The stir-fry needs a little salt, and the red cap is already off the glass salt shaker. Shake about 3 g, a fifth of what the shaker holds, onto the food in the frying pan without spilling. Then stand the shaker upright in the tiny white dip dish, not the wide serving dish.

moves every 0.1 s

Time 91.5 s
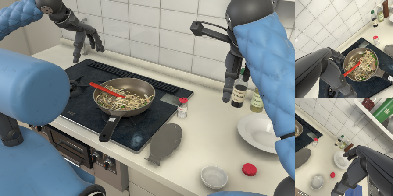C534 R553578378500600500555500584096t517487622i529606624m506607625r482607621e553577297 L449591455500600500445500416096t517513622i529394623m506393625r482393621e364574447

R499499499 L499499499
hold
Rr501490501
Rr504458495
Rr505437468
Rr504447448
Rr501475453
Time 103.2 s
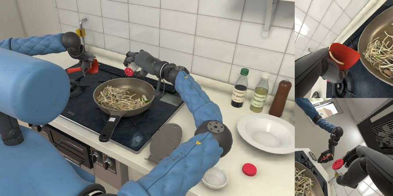C534 R486613473451556567438424518035t517519623i526570625m506571624r486543556e541609364 L434633497478597509464500407000t515456621i524450624m506451623r486457556e358593453

L500499498i499514494m500511494
Lt505476488
Lt504481492i499511495m500508496
Lt503487495i499508496m500506497
Lt504483493i499510496m500508496
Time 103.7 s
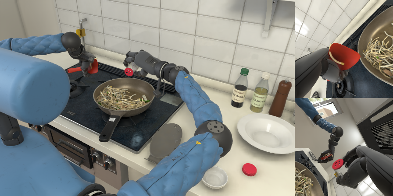C534 R486613473451556567438424518035t517519623i526570625m506571624r486543556e541609364 L434633497478597509464500407000t515457622i524450624m506451623r486457556e358593453

Lt504484493m500507496
Li499510496
hold
Lt504482492i499511495m500508496
Lt504478490i499513494m500510495
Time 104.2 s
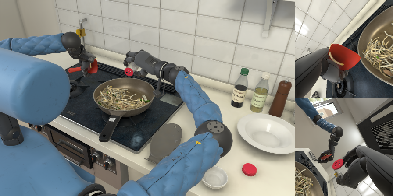C534 R486613473451556567438424518035t517519623i526570625m506571624r486543556e541609364 L434633497477597509464500407000t516457622i524450624m506451623r486457556e358593453

Lt504482492i499511495m500508496
Lt505478490i499512494m500510494
Lt505475487i499515493m500512493
hold
hold
Lt505477489i499514494m500510494
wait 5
Lt505475488i499515493m500511494
Lt506471485i499517492m500513492
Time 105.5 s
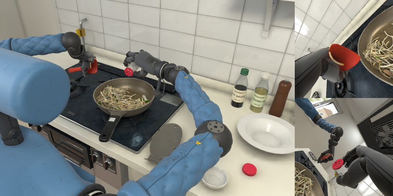C534 R486613473451556567438424518035t517519623i526570625m506571624r486543556e541609364 L434633497477597509464500407000t515456622i524450624m506452623r486457556e358593453

Lt505477489i499514494m500511494
Rt503527493 Lt505475487i499515493m500512493
Lt505477489i499514493m500511494
Lt506473486i499517492m500513492
Li499516492
Lt505475487i499515493m500512493
Lt506472485i499517492m500514492
Lt505475487i499515493m500512493
Lt506472485i499517492m500514492
Lt507469482i498519490m500515490
Lt506472485i499517492m500514492
Lm500513492
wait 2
Lt505475488i499515493m500512493
hold
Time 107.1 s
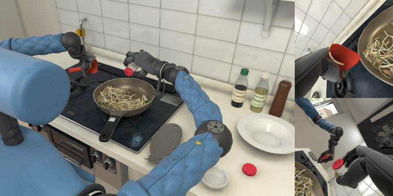C534 R486613473451556567438424518035t517519623i526571625m506571624r486543556e541609364 L434633497477597509464500407000t515456622i524450625m506452623r486457556e358593453

Lt506472485i499518492m500514492
Lt507468481i498520490m500516490
Lt506471484i499518491m500514491
Lt507468482i498520490m500516490
Lt507467480i498521489
hold
hold
hold
hold
Lm500517489
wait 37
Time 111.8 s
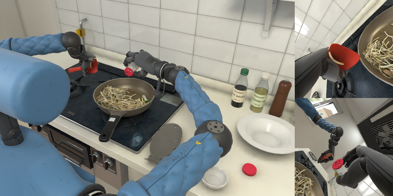C534 R486613473451556567438424518035t517519623i526571625m506571624r486543556e541609364 L434633497478597509464500407000t515455621i524450625m506452623r486457556e358593453

Ri499486496m500488497
hold
hold
hold
hold
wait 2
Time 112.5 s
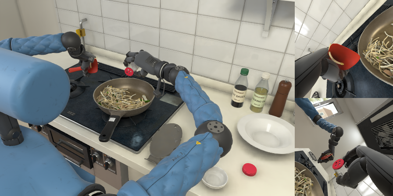C534 R486613473451556567438424518035t517519623i526570624m506571625r486543556e541609364 L434633497478597509464500407000t515455621i524450625m506452623r486457556e358593453

R494497497511500495500
R488496495523500491500
R490496493530500489500
R495495492534500487500 Lt507470483i498519491m500515491
R497496491536500486500 Lt505476488i499516493m500512493
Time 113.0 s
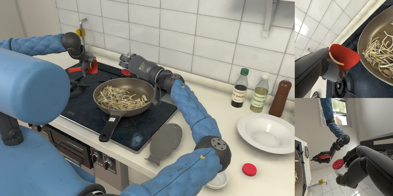C534 R483611471460526588424438483035t517519623i526570624m506571625r486543556e542621362 L434634497477597509464500407000t515455622i524450625m506452623r486457556e358593453

R497498490536500486500 Lt505477489i499515493m500511493
R497499490536500486500t502528493i499485497m500485495
R497499491534500487500 Lm500512493
R497501492530500489500
R497495493524500491500 Lt505474487i499516493
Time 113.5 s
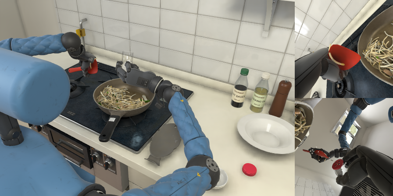C534 R481609467460479589413478456035t517518624i526570625m506571625r486543556e538638362 L434633497477597509464500407000t515456622i524450625m506452623r486457556e358593453

R499464495516500495500t502529493i499485496 Lt505476488i499515493
R500442497508499500500
R499486498501499500500
R500538499497501499500
R502511499499501500500
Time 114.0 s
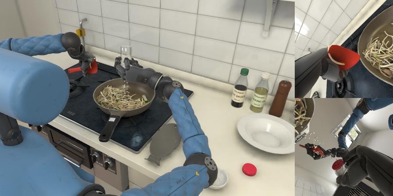C534 R481606466460473588412484455035t516518624i526570625m506571625r486543556e537637363 L434634497477597509464500407000t515455622i524450625m506452623r486457556e358593453

R501460498503499502500 Lt505475487i499517493
R498487497501499500500 Lt505476488i499516493
R498539498497501498500
R502512499499501500500
R502460498503499502500
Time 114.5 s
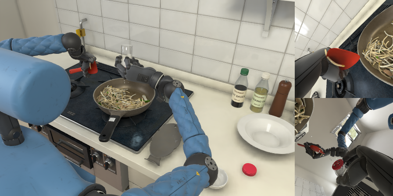C534 R481599466460471587413484454035t516518624i526570625m506571625r486543556e537637364 L434634497477597509464500407000t515456622i524450625m506452623r486457556e358593453

R499487497501499500500
R498539498497501498500 Lt505476489
R501512499499501500500 Lt505476488
R501460498503499502500 Lt504482492i499512495m500509495
R499487498501499500500 Lt504485494i499511496m500507496
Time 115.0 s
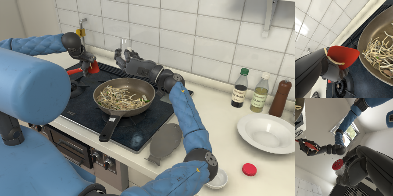C534 R481596466459470586413484454035t516518624i526570625m506571625r486543556e536634365 L434634497477597509464500407000t515456622i524450625m506452623r486457556e358593453

R499539499497501498500
R501511499499501500500
R501459498503499502500 Lt504480491i499513495m500510495
R498487497501499500500 Lt504481492i499512495m500509495
R499545498497501498500 Lt504480491i499512495m500510495
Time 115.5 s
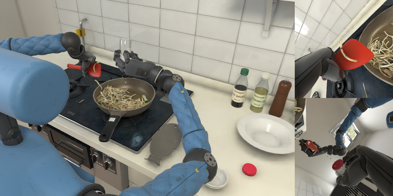C534 R480601466459472587413485454035t516518624i526570625m506571625r486543556e536634365 L433633497478597509464500407000t515456622i524450625m506452624r486457556e358592453

R501548499497501499500 Lt504481492m500509495
R501517499 Lt503484494i499511496m500508496
hold
Lt504480491i499513494m500510494
Lt505475488i499515493m500512493
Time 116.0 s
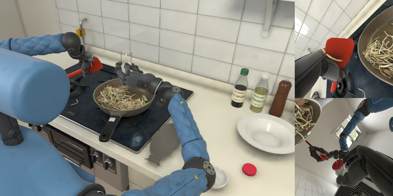C534 R481609466459473587412484455035t516518624i526570625m506571625r486543556e536641363 L434633497478597509464500407000t516456623i524450625m506452624r486457556e358593453

Lt505476489m500511493
Lt503484493i499511495m500508495
Lm500508496
R501498497
hold
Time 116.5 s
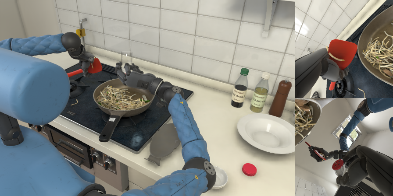C534 R481609466459474587412484455035t516518624i526570625m506571625r486543556e536641363 L434633497477597509464500407000t516456622i524449625m506452624r486457556e358593453

Rt504530492m500485495
R500499499
hold
hold
hold
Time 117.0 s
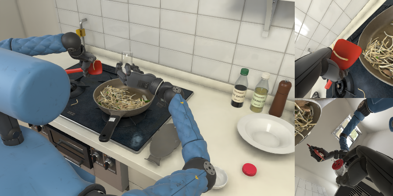C534 R481610466459473587412484455035t517518624i526570625m506570625r486543556e536641363 L434633497477597509464500407000t516456622i524449625m506452624r486457556e358593453

Lt504482493i499513495m500509495
Lt504478490i499515494m500511493
Lt505475488i499518493m500513492
Lt505473486i498519491m500514491
Lt505474487i499517492m500513492
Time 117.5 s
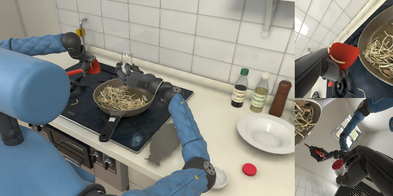C534 R481610466459474587412484455035t517518624i526570625m506570625r486543556e536641363 L434633497477597509464500407000t515456622i524450625m506453624r486457556e358593453

hold
hold
Lt505475488
hold
hold
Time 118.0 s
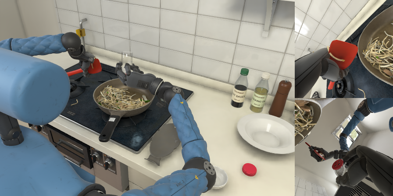C534 R481610466459474587412484455035t517518624i526570625m506570625r486543556e536641363 L434634497477597509464500407000t516455622i524449625m506453624r486457556e358593453

hold
Rt502530492
hold
hold
hold
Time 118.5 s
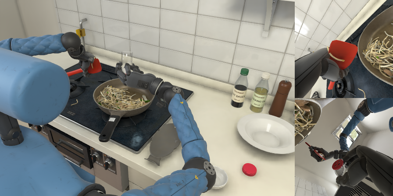C534 R481610466459474587412484455035t517518624i526570625m506570625r486543556e536641363 L434633497478597509464500407000t516455622i524449625m506453624r486457556e358593453

hold
hold
hold
hold
hold
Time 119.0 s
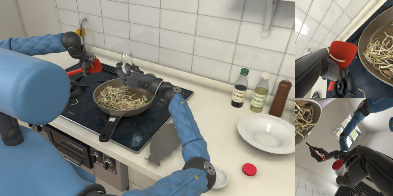C534 R481610466459473587412484455035t517518624i526570625m506570625r486543556e536641363 L434633497477597509464500407000t516455622i524449625m506453624r486457556e358592453

Lt505472485i498520491m500514491
Lt505476487i499518492m500512492
Lt505476488
hold
hold
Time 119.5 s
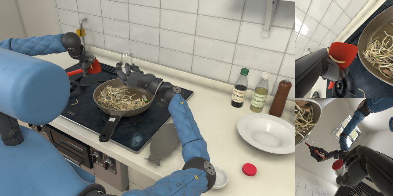C534 R481610466459474587412484455035t517518624i526570625m506570625r486543556e536641363 L434634497477597509464500407000t516455622i524449625m506453624r486457556e358593453

hold
Lm500512493
hold
hold
R500498500491500503500
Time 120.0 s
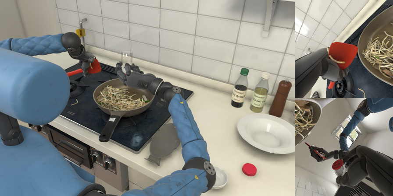C534 R481610466460475588412483455035t517518624i526570625m506570625r486543556e536641363 L434634497477597509464500407000t516455622i524449625m506453624r486457556e358593453

R501497502481500507500
R503496503476500509500
R503497504475500510500
R503497504474500511500
R502497504473500511500
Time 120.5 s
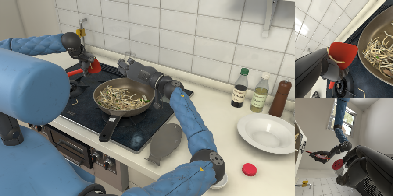C534 R482610469461506592418452469035t517518624i526570625m506570625r486543556e540632362 L434633497477597509464500407000t516455622i524449625m506453624r486457556e358593453

R502498504473500510500
R502499504474500510500
R502500503474500510500
R503501502473500510500
R505501498473501511500
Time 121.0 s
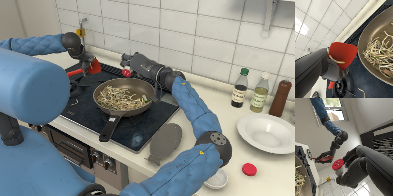C534 R484613471455546577432427504035t517518624i526570625m506570625r486543556e542617363 L434633497477597509464500407000t516455622i524449625m506453624r486457556e358593453

R509502492474501512500
R519505479476502512500
R529507467479503512500
R533507460481504513500
R533508458481504512500
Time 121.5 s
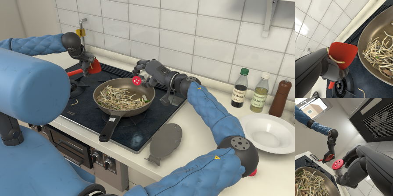C534 R496617456445562556452422540035t517518624i526570625m506570625r486543556e552609350 L434633497477597509464500407000t516455622i524449625m506453624r486457556e358593453

R533508458482503511500
R533509458482503512500e516490461
R534509458482504512500e513490461
R533508458482504511500
R533509459482503511500
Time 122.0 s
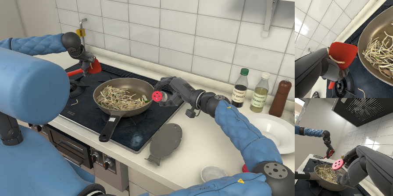C534 R514623433434565539473432568035t517518624i526570625m506570625r486543556e561604326 L434633497477597509464500407000t516455622i524449625m506453624r486457556e358592453

R533510459482503512500
R533510459482504512500
R533509459482504511500
R533509459482503511500
R533510459482503511500
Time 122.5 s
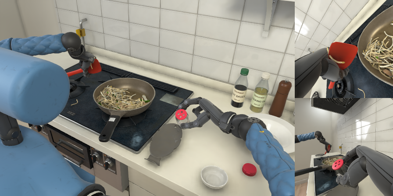C534 R532629410422558523492455589035t516518624i526570625m506571625r486543556e562603305 L434633497477597509464500407000t516455622i524449625m506453624r486457556e358592453

R534510459482504511500
R534510459482504511500
R533512459482503511500
R531515460482503511500
R527521466484503510500
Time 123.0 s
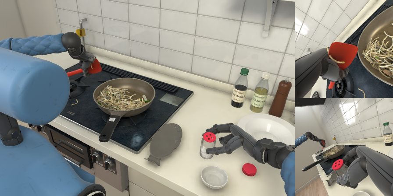C534 R550636387412545512506487599035t516518624i526570625m506571625r486543556e561606290 L434633497477597509464500407000t516455622i524449625m506453624r486457556e358592453

R523525473486502509500
R516524481489501507500
R510519488493501505500
R504510494496500502500
hold
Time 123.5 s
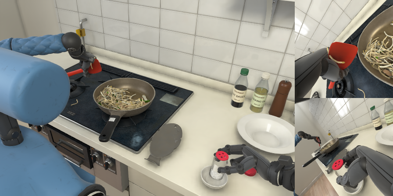C534 R557646380407537508509502600035t516518624i526570625m506571625r486543556e561609289 L434633497477597509464500407000t516455622i524449625m506453624r486457556e358592453

hold
hold
R499498499
hold
R497498500
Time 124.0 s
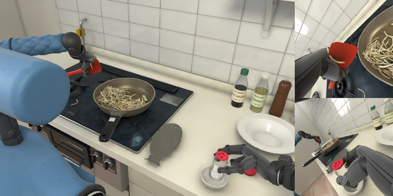C534 R556646380408538507509502600035t516518624i526570625m506571625r486543556e561608289 L434633497477597509464500407000t516455622i524449625m506453624r486457556e358592453

hold
hold
hold
hold
hold
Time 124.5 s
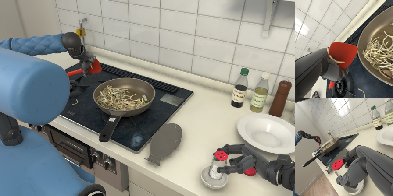C534 R556646380408538507509502600035t516518624i526570625m506571625r486543556e561608289 L434633497477597509464500407000t516455622i524449625m506453624r486457556e358592453

hold
hold
hold
hold
hold
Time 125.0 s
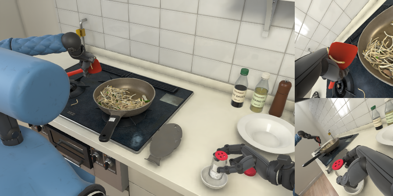C534 R556646380408538507509502600035t516518624i526570625m506571625r486543556e561608289 L434633497477597509464500407000t516455622i524449625m506453624r486457556e358592453

hold
hold
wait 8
R497502502499500498500
R496507505497500495500
R496510504497500495500
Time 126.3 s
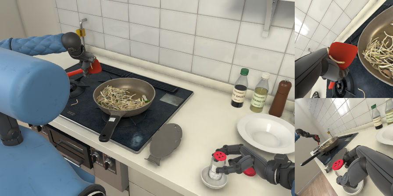C534 R555648381409541506509504600035t516518624i526570625m506571625r486543556e561608290 L434633497477597509464500407000t516455622i524449625m506453624r486457556e358592453

R497511502
R497511500
R498508500500501499500
R499506500
R499504499
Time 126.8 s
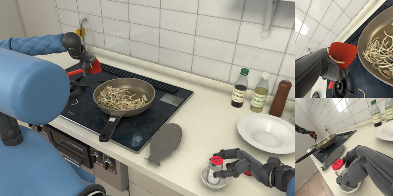C534 R555654382410543506510505599035t516518624i526570625m506571625r486543556e561609291 L434633497477597509464500407000t516455622i524449625m506453624r486457556e358592453

R499501499
hold
hold
Rt503526494i499487497m500487496
Rt501511499i500495499m500494499
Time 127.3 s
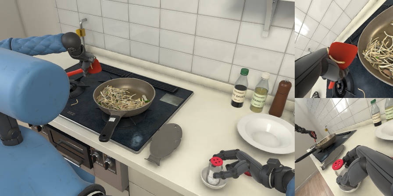C534 R555655382410543507510505599035t516518624i526570625m506571625r486543556e561609291 L434633497477597509464500407000t516455622i524449625m506453624r486457556e358592453

Rt500499500i500501500m500501500
Rt500499500i500501500
Rt500499500i500502500m500502500
Rt500499500i500502500m500502500
R499499500t500497500i500505500m500505500
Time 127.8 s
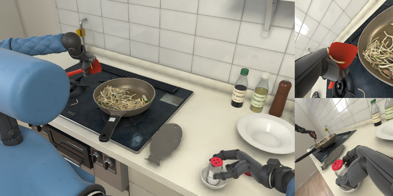C534 R555655382410544506510505599041t516515624i526572625m506573625r486543556e561609291 L434633497477597509464500407000t516455622i524449625m506453624r486457556e358592453

Rt500492499i501511499m500510499r500499505
Rt500489499i501513499m500512499r500497506
Rt500493500i501510500r500498507
Rt500498500m500505500r500499505
Rr500500504
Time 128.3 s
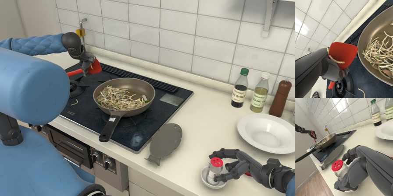C534 R555655382410543506510505599064t516505623i527586625m506586624r487540564e561609292 L434633497477597509464500407000t516455622i524449625m506453624r486457556e358592453

R499498499t501502500r500500503
R505495499
R512490498
R519483498
R523477498
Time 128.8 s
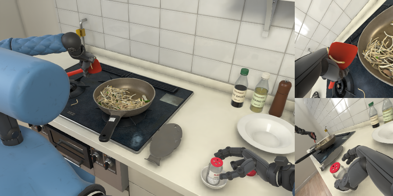C534 R560651381410543507510505599063t517507623i527587625m506586625r487540567e561609293 L434633497477597509464500407000t516455622i524449625m506453624r486457556e358592453

R523472498500499500500
R521469498
R516471498
R512475499
R506484499
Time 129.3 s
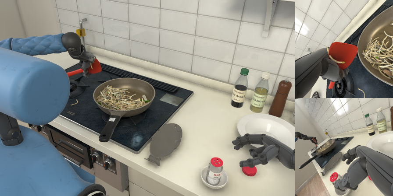C534 R571637381410543506509505599063t517507623i527587625m506586625r487540567e562605298 L434633497477597509464500407000t516455622i524449625m506453624r486457556e358592453

hold
hold
hold
R499498499
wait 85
L505498497497501502500
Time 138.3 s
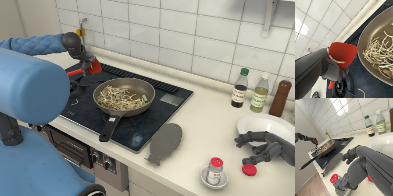C534 R572636381410543506509506599063t517507623i527587625m506586625r487540567e562605298 L434633497477597509464500407000t516455622i524449625m506453624r486457556e358592453

L511497495495502505500
L516497493493503508500
L519496492492503510500t505474487m500513492
L521496491491503510500t506470483i498520490m500515490
L522496490491503510500t507467481i498522489m500517489
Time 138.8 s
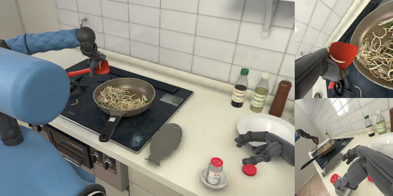C534 R572636381410543506509506599063t517507623i527587625m506586625r487540567e562604298 L442632493465594499461484409000t516455622i524449625m506453624r486457556e374589454

L522497491491504510500t507466479i498523488m500517488
Re500500503 L523498491491504510500e546495495
L524500490491504511500t507466480
L526502490491503510500
L527505490491503510500
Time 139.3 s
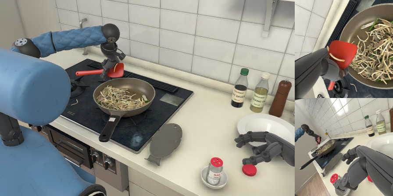C534 R572636381410543506509505599063t517507623i527587625m506586625r487540567e562604298 L456632487445582485461458418000t516454622i524450625m506453624r486457556e398588451

L527507490492504510500
L525507491492504509500
L522507492493503508500
L518506494495502506500
L512504494497501504500
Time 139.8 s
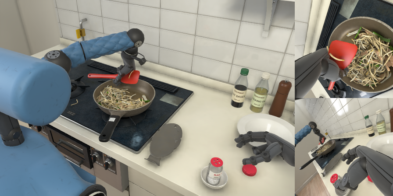C534 R572636381410543506509506599063t517507623i527587625m506586625r487540567e562604298 L470636483431569477465441428000t516454622i524450625m506453624r486457556e427595439

L504502495498501502500
hold
L496499499501500500500
R498498500
hold
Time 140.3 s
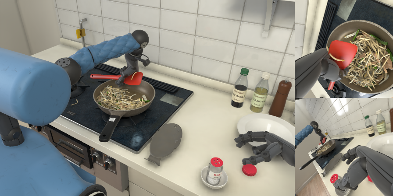C534 R572636381410543506509505599063t517507623i527587625m506586625r487540567e562604298 L472636482430567477465439429000t516454622i524450625m506453624r486457556e434597433

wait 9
Lm500516489
hold
Li498524488
hold
hold
